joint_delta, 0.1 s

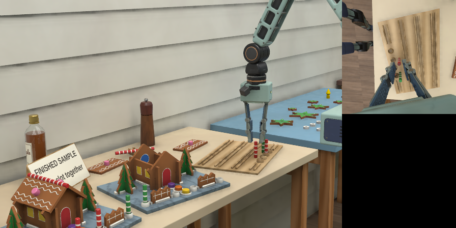R joints 30 40 15 115 -21 28 -107, 447 -130 84, 0 0 -100, 95 31 0, 25. Torso joints 450. Base. Camera -417 1389 549, 61 -76 -22, -78 -62 -3

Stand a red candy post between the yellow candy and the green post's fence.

R492519490498491480508500 B500500500
